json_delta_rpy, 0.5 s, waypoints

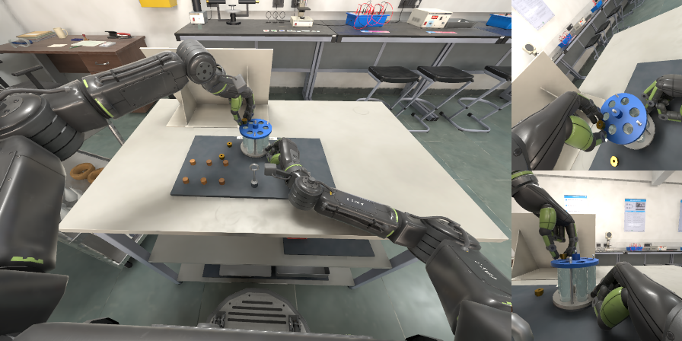R 547 -18 876, 62 54 -57, 78 -32 54, 0, tips 21 44 81, 17 51 125, 6 43 74, -10 41 66, -22 39 60. L 598 65 962, 7 -5 -100, -81 58 -8, 20, tips 16 -29 125, 24 -64 126, 6 -64 125, -10 -40 64, -21 -39 58. Base. Head 2 48. Camera 94 6 1274, 67 3 -74, 4 -100 0

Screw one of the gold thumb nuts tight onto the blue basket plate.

{"right": {"position": {"x": 1.4, "y": 0.2, "z": -6.0}, "rotation": {"roll": -0.1, "pitch": 0.7, "yaw": 0.0}, "thumb": {"thumb_x": -0.1, "thumb_y": 0.3, "thumb_z": -0.1}, "index": {"index_x": -0.1, "index_y": 1.4, "index_z": 0.1}, "middle": {"middle_x": 0.0, "middle_y": 0.0, "middle_z": -0.1}, "ring": {"ring_x": -0.1, "ring_y": -0.8, "ring_z": 0.5}, "little": {"little_x": 0.1, "little_y": 0.1, "little_z": 0.7}}, "left": {"position": {"x": 1.3, "y": -1.5, "z": 0.0}, "rotation": {"roll": -0.2, "pitch": -0.2, "yaw": 34.8}, "grip": 0.09, "thumb": {"thumb_x": -0.2, "thumb_y": -3.1, "thumb_z": 0.2}, "index": {"index_x": 0.2, "index_y": 4.6, "index_z": 0.3}, "middle": {"middle_x": 0.0, "middle_y": 8.7, "middle_z": 0.9}, "ring": {"ring_x": 0.0, "ring_y": 0.3, "ring_z": 1.3}, "little": {"little_x": 0.0, "little_y": 0.0, "little_z": 2.0}}, "base": {"forward": 0.0, "left": -0.1, "turn_left": 0.0}}
